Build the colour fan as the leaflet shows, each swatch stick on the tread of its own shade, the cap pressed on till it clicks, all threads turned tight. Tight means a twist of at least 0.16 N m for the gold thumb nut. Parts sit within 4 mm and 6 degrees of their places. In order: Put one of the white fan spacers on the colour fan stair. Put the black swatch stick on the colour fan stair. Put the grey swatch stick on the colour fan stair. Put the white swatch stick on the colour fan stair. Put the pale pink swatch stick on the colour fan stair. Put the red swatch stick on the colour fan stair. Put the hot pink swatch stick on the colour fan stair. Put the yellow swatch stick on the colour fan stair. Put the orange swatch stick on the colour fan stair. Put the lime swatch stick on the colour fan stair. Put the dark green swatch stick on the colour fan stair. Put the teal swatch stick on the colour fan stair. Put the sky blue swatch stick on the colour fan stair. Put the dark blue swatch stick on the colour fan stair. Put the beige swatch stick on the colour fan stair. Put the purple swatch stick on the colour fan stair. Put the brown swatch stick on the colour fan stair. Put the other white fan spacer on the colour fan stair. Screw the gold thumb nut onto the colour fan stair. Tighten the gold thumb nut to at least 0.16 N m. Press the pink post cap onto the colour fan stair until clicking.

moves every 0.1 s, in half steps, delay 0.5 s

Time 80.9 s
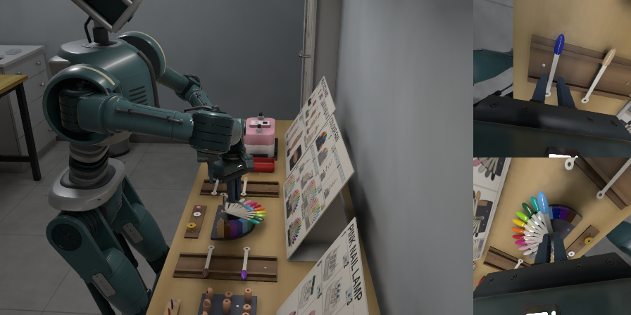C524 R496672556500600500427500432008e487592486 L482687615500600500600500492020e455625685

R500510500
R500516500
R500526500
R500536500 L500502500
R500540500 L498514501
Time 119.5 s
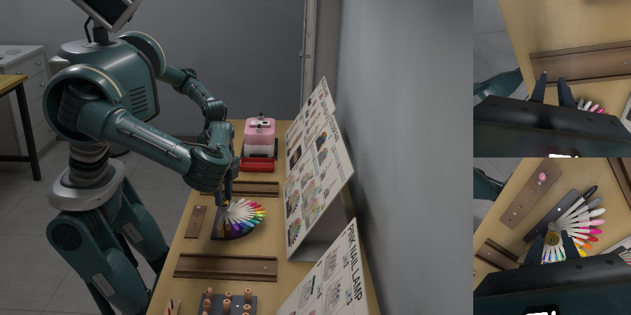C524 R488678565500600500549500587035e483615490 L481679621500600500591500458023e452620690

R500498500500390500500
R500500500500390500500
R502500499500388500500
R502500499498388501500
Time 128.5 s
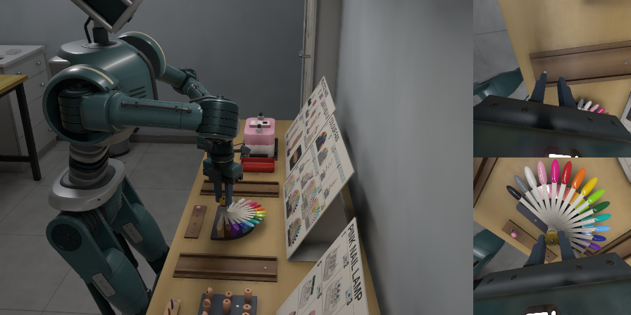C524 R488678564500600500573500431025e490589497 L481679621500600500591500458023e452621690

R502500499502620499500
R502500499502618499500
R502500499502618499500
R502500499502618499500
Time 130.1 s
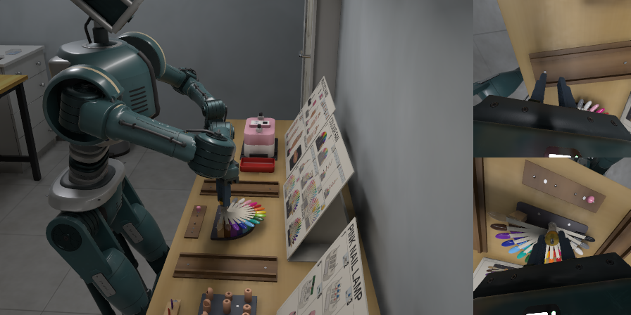C524 R488678565500600500463500593025e486607491 L481679621500600500591500458023e452621690

R500500500500610500510
R500500500500570500500
hold
hold
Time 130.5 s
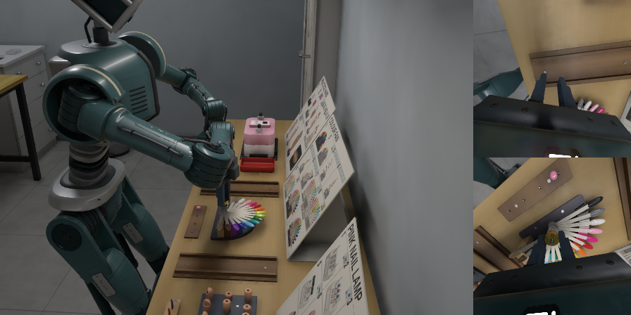C524 R489678565500600500550500586025e484613491 L481679621500600500591500458023e452620690

R500500500500500500500
hold
R500500500
hold
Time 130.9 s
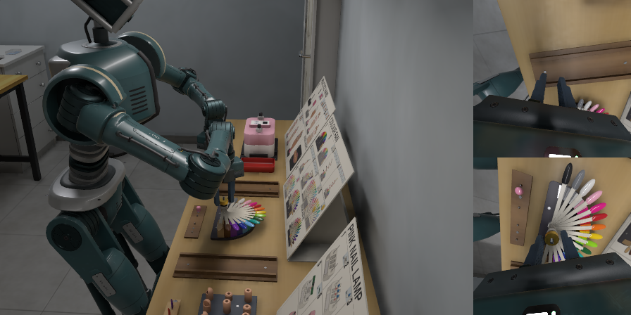C524 R489678565500600500592500539035e481619490 L481679621500600500591500458023e452620690

hold
R498500501500450500500e508482499
R498500501500400500500
R500500500500384500500
R500500500500382500500
R498500501500382500500
R500500500500382500500
R500498500498382501500e513466506
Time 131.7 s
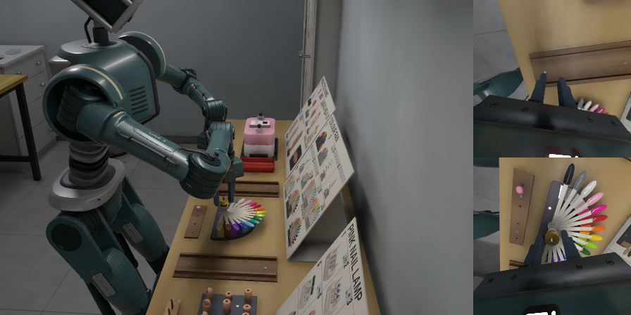C524 R488679565500600500585500552035e482618490 L481679621500600500591500458023e452620690

R500498500498382501500
R500500500500382500500
R500500500500382500500
R500500500500382500500
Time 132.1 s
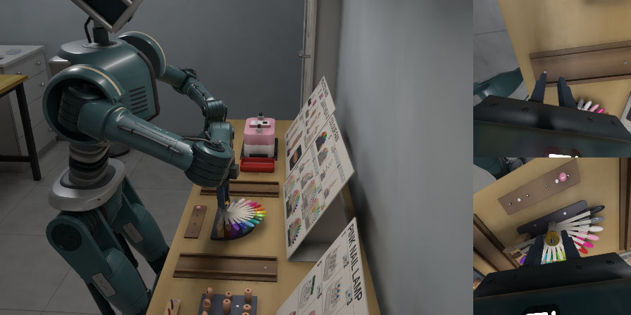C524 R488679565500600500525500597035e484611491 L481679621500600500591500458023e452620690

R500500500500382500500
R500500500498382501500
R500500500498382501500e507474512
R500500500500382500500
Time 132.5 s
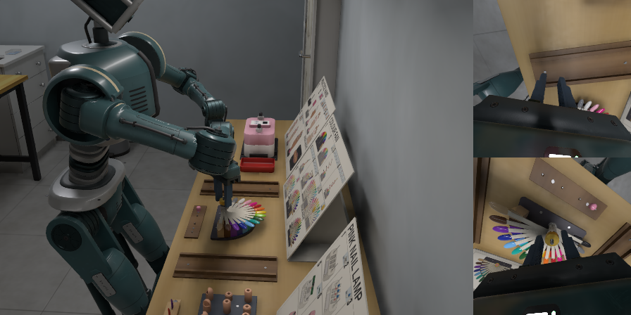C524 R488679565500600500431500573035e487605492 L481679621500600500591500458023e452621690

R500500500500382500500
R500500500498382501500
R500500500498382501500
R500500500500382500500
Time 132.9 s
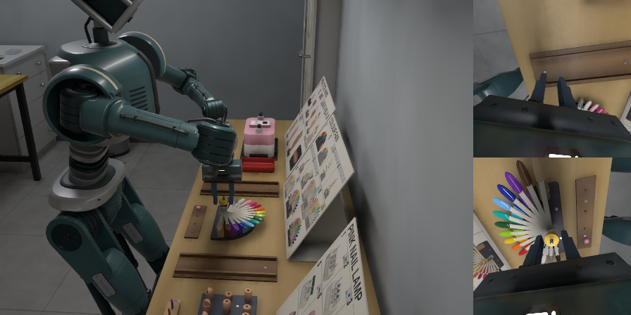C524 R488679564500600500400500492035e488600493 L481679621500600500591500458023e452621690

R499500498500382500500
R500500500498382501500
R500500500498382501500e504478516
R500500500500382500500
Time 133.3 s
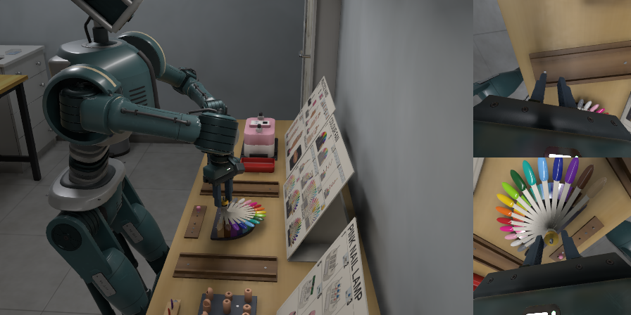C524 R488679564500600500443500418035e489595495 L481679621500600500591500458023e452620690

R500500500500390500465
R500500500499430498500
hold
hold
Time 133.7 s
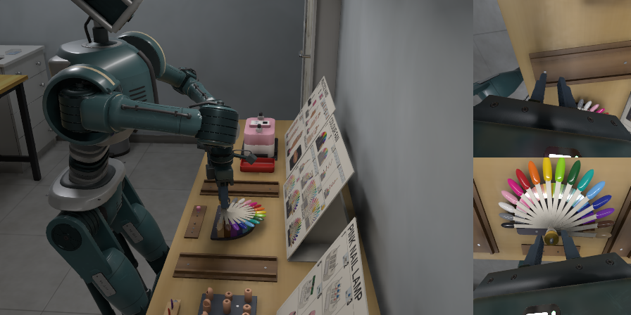C524 R488679564500600500528500404035e490592496 L481679621500600500591500458023e452620690

R498500501500508500500
R498500501500550500500
R498500501501594502500
R498500501501616502500
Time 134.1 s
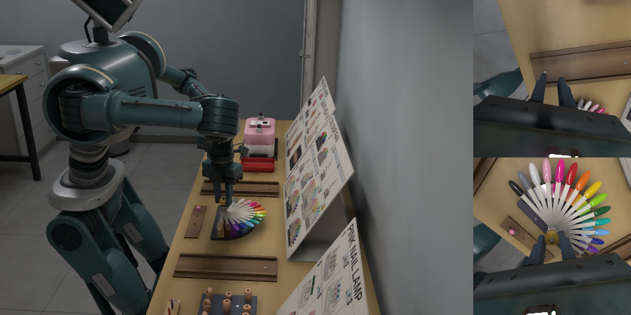C524 R488679564500600500586500448026e490588498 L481679621500600500591500458023e452620690

R500500500502618499500
R500500500502618499500e498514494
R500500500503618501500
R500500500503618501500
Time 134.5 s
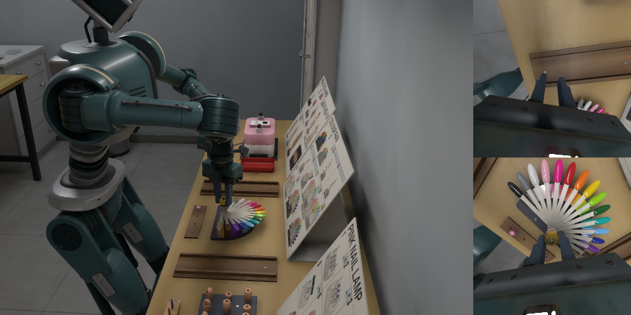C524 R488679564500600500578500437025e490589498 L481679621500600500591500458023e452620690

R500500500502618499500
R499500498502618499500
R499500498502618499500
R499500498502618499500e495518493
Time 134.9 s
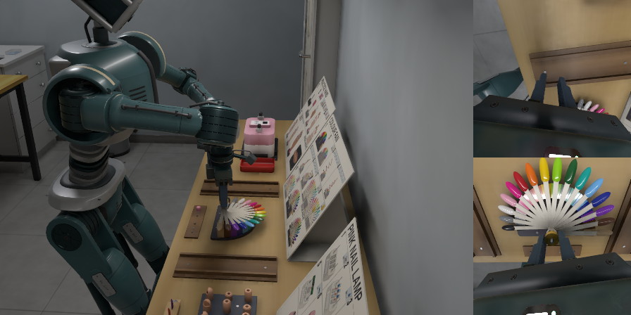C524 R488679564500600500501500400025e490592496 L481679621500600500591500458023e452620690

R499500498502618499500
R499500498500618500500
R499500498500618500500
R499500498500620500500
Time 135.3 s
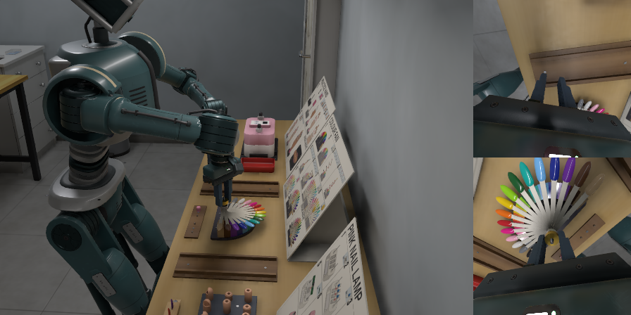C524 R488679565500600500423500436025e489597494 L481679621500600500591500458023e452620690

R497500499500618500500e493522494
R497500499502618499500
R497500499502618499500
R497500499500618500500
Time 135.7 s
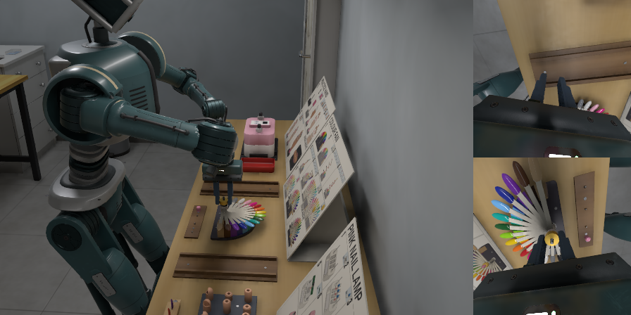C524 R488679565500600500402500520025e488601493 L482679621500600500591500458023e452620690

R497500499501618502500e490526497
R497500499503618501500
R497500499500618500500
R498500501500618500500
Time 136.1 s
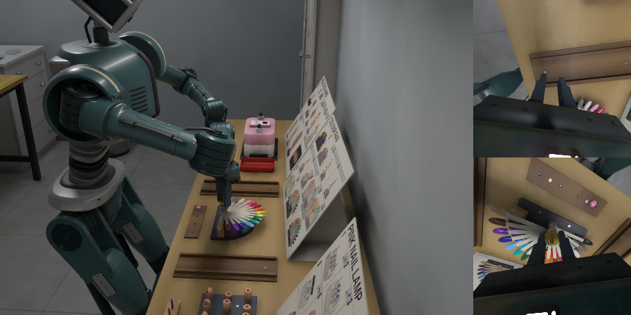C524 R489679565500600500445500583025e486607492 L481679621500600500591500458023e452620690

R498500501502610499510
R498500501502568499500e493514499
R498500501500524500500
hold
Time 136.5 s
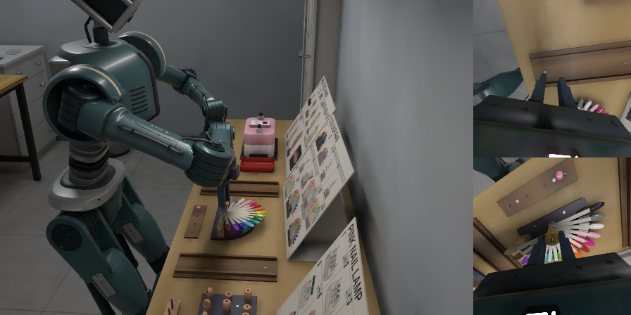C524 R489679565500600500540500592025e484613490 L481679621500600500591500458023e452620690

hold
hold
R500498500500450500500
R502498499500400500500
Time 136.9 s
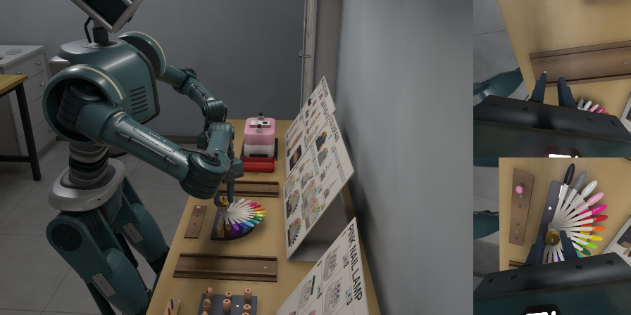C524 R488679565500600500591500541035e481618490 L481679621500600500591500458023e452620690

R500498500500382500500
R500498500500382500500
R500500500498382501500
R500500500498382501500
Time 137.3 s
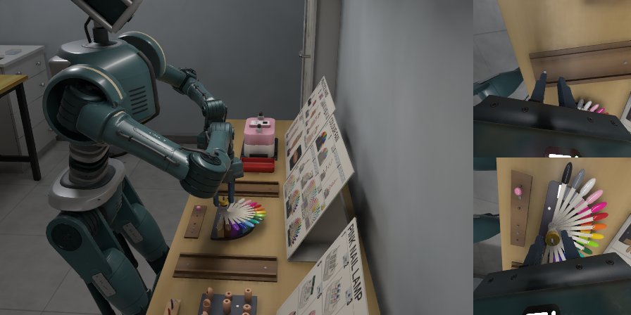C524 R488679565500600500590500543035e481618490 L481679621500600500591500458023e452620690

R500500500500380500500e512464504
R501500502500380500500
R500500500498382501500
R500500500498382501500
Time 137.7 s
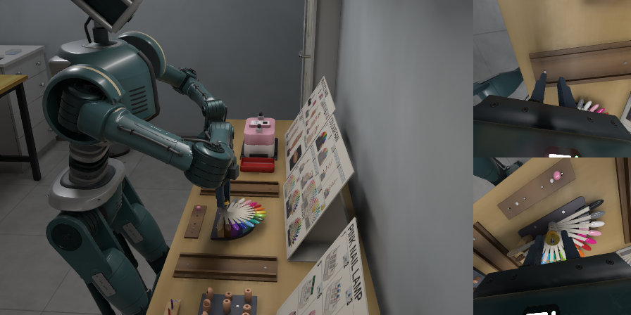C524 R488678564500600500524500597035e484612490 L481679621500600500591500458023e452620690

R500500500500382500500
R500500500500382500500
R500500500498382501500
R500498500498380501500
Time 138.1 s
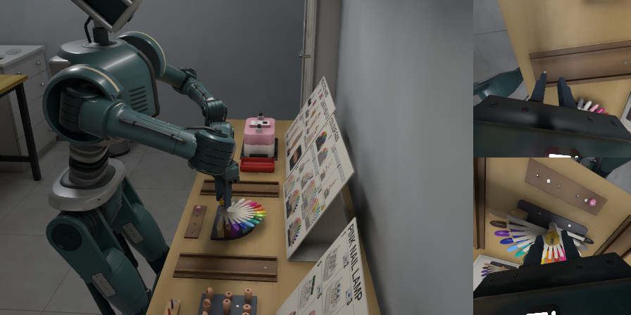C524 R488679565500600500439500579035e487605492 L481679621500600500591500458023e452620690

R500498500500380500500
R500500500500382500500
R498502501498382501500
R500500500498382501500
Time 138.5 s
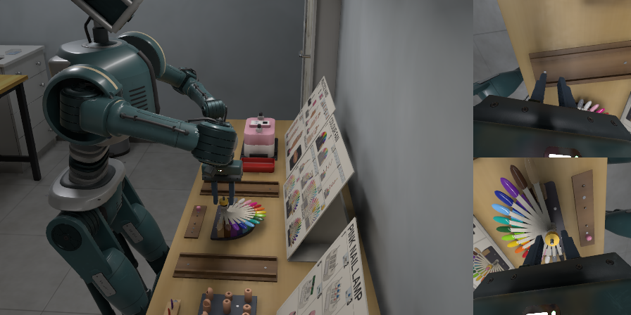C524 R488679564500600500400500502035e488601493 L481679621500600500591500458023e452620690

R500500500498380501500e505478511
R500500500498382501500
R500500500500382500500
R499500498500380500500
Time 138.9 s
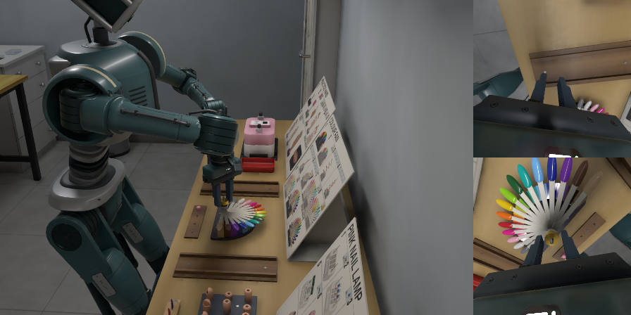C524 R488679564500600500436500423035e489596494 L481679621500600500591500458023e452620690

R500500500498380501500
R500500500498390501465
R500500500500432500500
R500500500500476500500
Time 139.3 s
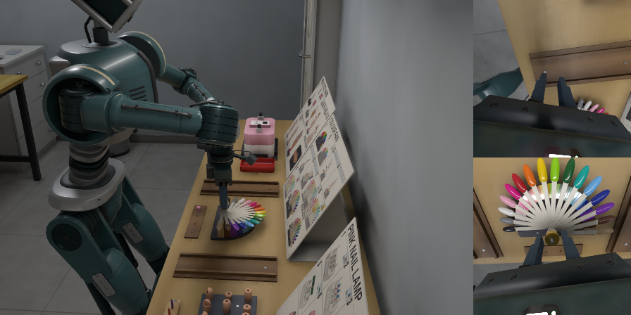C524 R488679564500600500520500402035e490592496 L481679621500600500591500458023e452620690

hold
R500500500500508500500
R500500500500546500500
R500500500500586500500e500502500
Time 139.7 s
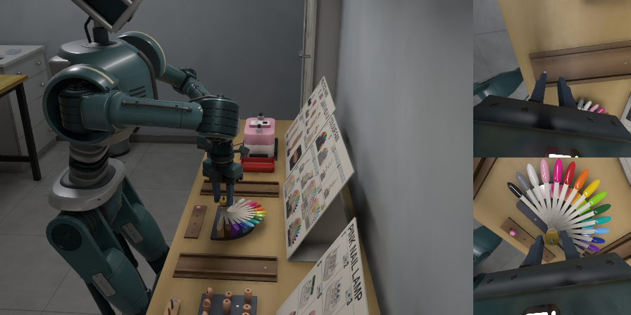C524 R488679564500600500585500448029e490589498 L481679621500600500591500458023e452620690

R500500500502604499500
R500500500500608500500
R500500500500608500500
R500500500502608499500
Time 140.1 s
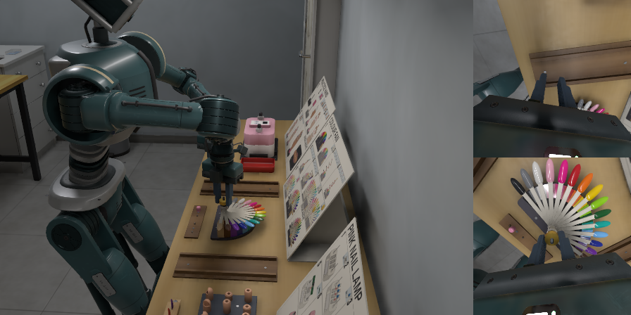C524 R488679564500600500584500446025e490589498 L481679621500600500591500458023e452620690

R502500499502608499500
R502500499502608499500
R502500499502608499500
R502500499502608499500
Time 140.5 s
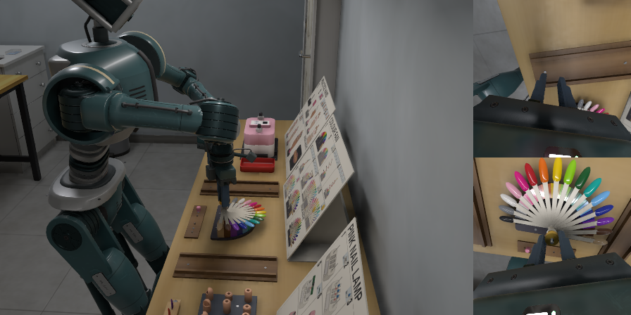C524 R488679564500600500522500403025e490591497 L481679621500600500591500458023e452620690

R502500499502610499500e497512493
R501500497502608499500
R501500497502608499500
R501500497500608500500
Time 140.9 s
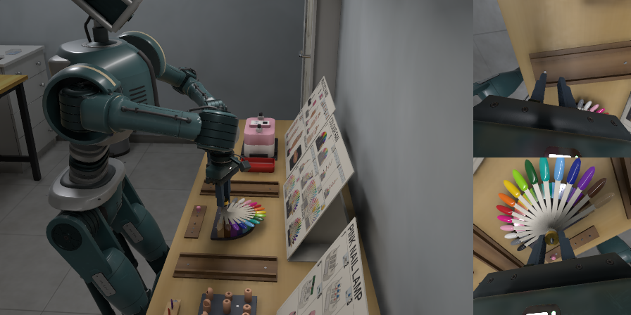C524 R488679564500600500445500417025e489595495 L481679621500600500591500458023e452620690

R499500498500610500500
R499500498499608498500
R499500498500608500500
R499500498500608500500
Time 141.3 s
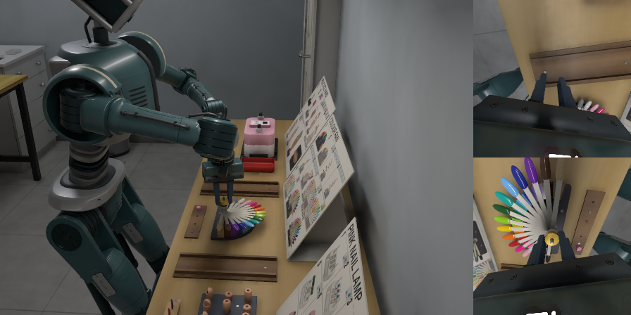C524 R488679565500600500401500483025e489598494 L481679621500600500591500458023e452620690

R499500498500608500500
R499500498500606500500e494518496
R497500499500598500500
R497500499500590500500
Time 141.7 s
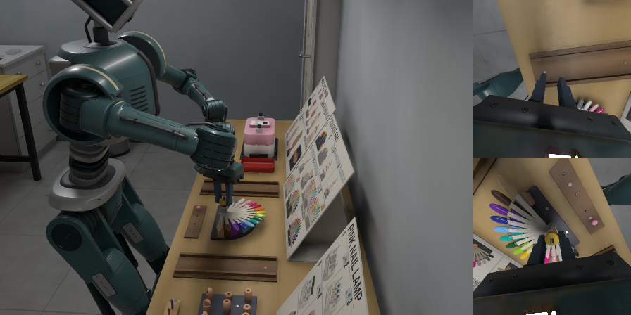C524 R489679565500600500420500561025e487603492 L482679621500600500591500458023e452620690

R500500500500586500500
R500500500500586500500
R500500500500584500500
R500500500502584499500
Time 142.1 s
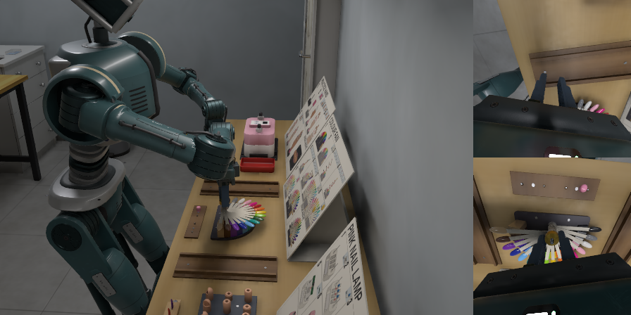C524 R489679565500600500488500599025e486608491 L481679621500600500591500458023e452620690

R500500500502584499500
R500500500500578500500
R500500500500550500500
R498500501500518500500
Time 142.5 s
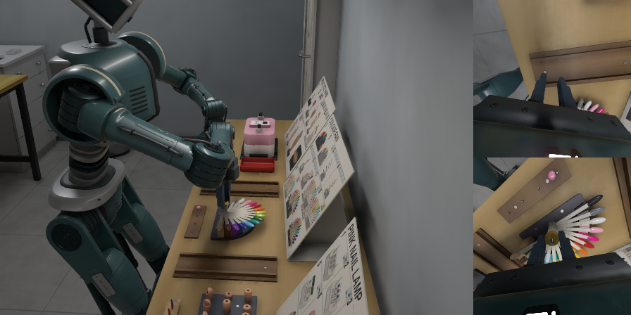C524 R488679565500600500550500587026e484613491 L481679621500600500591500458023e452620690

hold
hold
R500500500500502500510
hold
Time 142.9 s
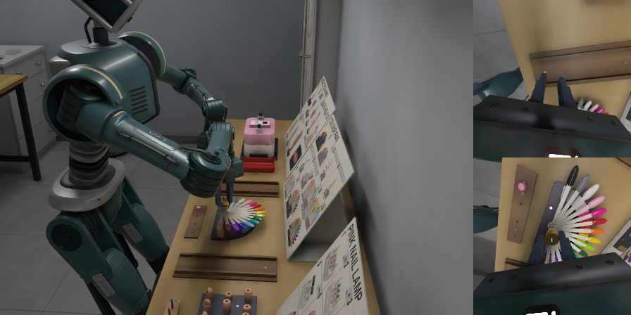C524 R489679565500600500589500546026e482618490 L481679621500600500591500458023e452620690

hold
hold
hold
hold
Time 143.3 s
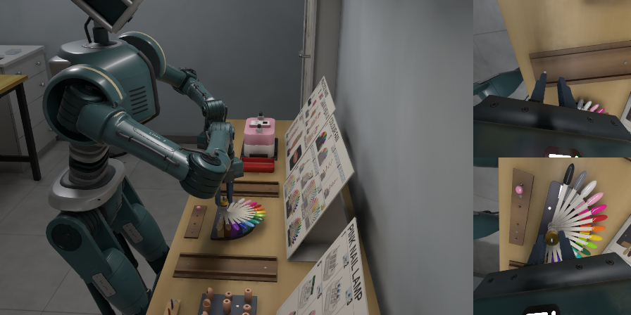C524 R489679565500600500590500543026e481618490 L481679621500600500591500458023e452620690

R499474498e507482497 L491504471
R499450492e509472490 L482508438
R497446456e497468456 L474512409
R494456416 L468516390
R494468395 L465516381
R491478387 L465516382e533564390
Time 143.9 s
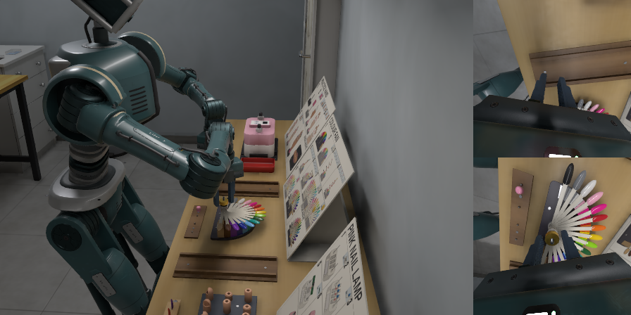C524 R489679565500600500591500542036e481618490 L481679621500600500591500458023e452620690

R491484387 L472518404e521546409
R493484386 L479516431e510532433
R493484386 L488510464
R492484389
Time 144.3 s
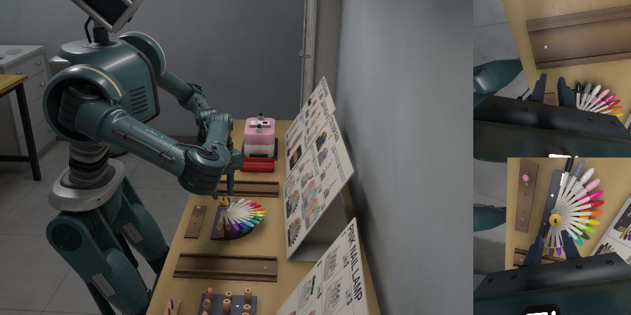C524 R488668555500600500591500542036e480612481 L476682603500600500591500458023e459635675

R493486408
R494490433
R496494465 L500500500
hold
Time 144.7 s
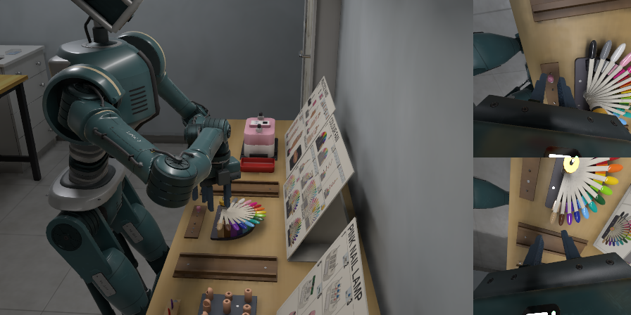C524 R486664531500600500591500542036e467606458 L470686582500600501591500458023e464646655

R502500499
hold
hold
hold
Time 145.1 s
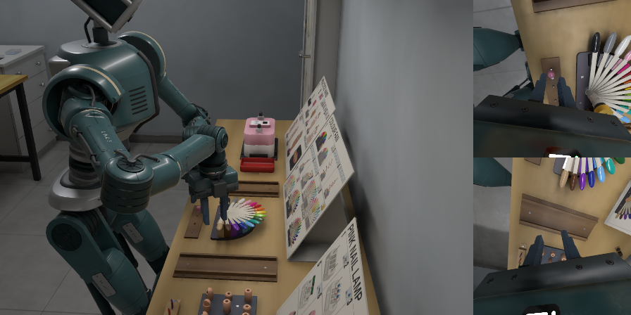C524 R485661511500600501591500542036e450600444 L469686580500600500591500458023e464646653

L498520501
L496538502
L496530502
L501512502
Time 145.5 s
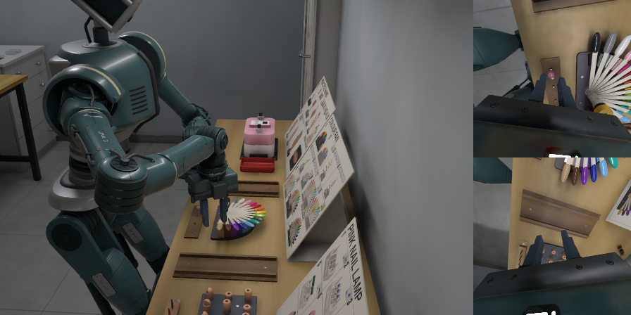C524 R485661509500600500591500542036e449600444 L469686580500600500591500458023e464646653

L500504500
L500502500
hold
L500500500500500500477
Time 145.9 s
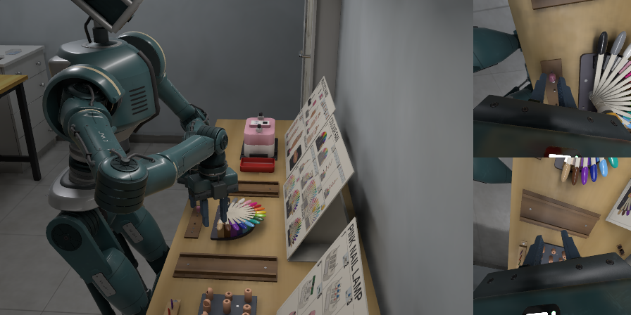C524 R485661509500600500591500542036e449600444 L469691580500600500591500458023e463647654

hold
hold
hold
hold
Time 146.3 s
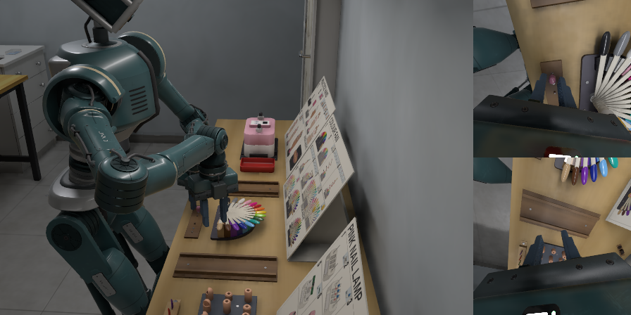C524 R485661509500600500591500542036e449600444 L469692580500600500591500458023e462647654

hold
L500490500
L500480500
L504462498500502500500
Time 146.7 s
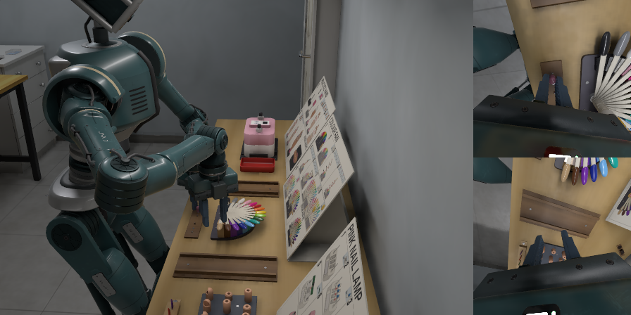C524 R485661509500600500591500542036e449600444 L469692580500600500591500458013e462647654

L512446493500506500500
L534432478500520500500e550478469
L556424462500534500500e579456455
L567424453500540500500e598426454
L567434453500540500500e596408459
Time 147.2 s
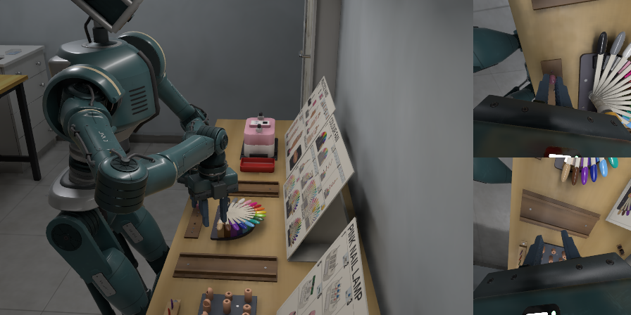C524 R485661509500600500591500542036e449600444 L469690580500600500591500458013e463647654

L561468458500536500500e568422470
L547504468500528500500e532460478
L527512482500516500500
hold
